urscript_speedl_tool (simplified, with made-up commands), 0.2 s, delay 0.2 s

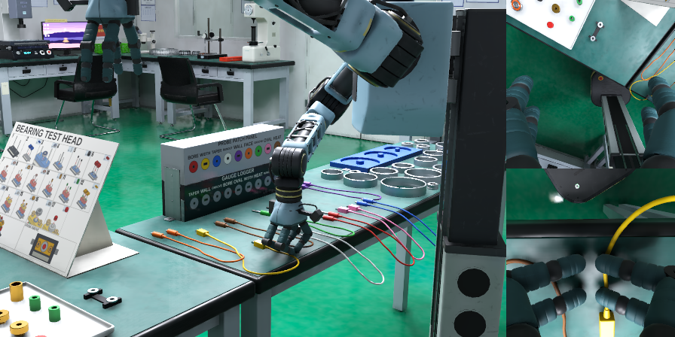R 82 544 1385, 0 100 0, -65 0 -76, 7, tips 19 -12 109, 19 12 109, -19 12 109, -19 -12 109. L -238 96 1094, 0 100 0, 20 0 98, 112, tips 19 66 131, 19 -66 131, -19 -66 131, -19 66 131. Base. Camera 538, 0 24 97, 100 0 0

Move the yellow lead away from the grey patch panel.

right: speedl(in_tool([-0.088, -0.024, -0.121, 0.00, 0.00, 0.00]), a=5)
right: rq_move(234)
right: set_thumb([0.000, 0.000, 0.000])
right: set_index([0.000, 0.000, 0.000])
right: set_middle([0.000, 0.000, 0.000])
right: set_ring([0.000, 0.000, 0.000])
left: speedl(in_tool([0.000, 0.000, 0.000, 0.00, 0.00, 0.00]), a=5)
left: rq_move(0)
left: set_thumb([0.000, 0.000, 0.000])
left: set_index([0.000, 0.000, 0.000])
left: set_middle([0.000, 0.000, 0.000])
left: set_ring([0.000, 0.000, 0.000])
set_base([0.000, 0.000, 0.00])
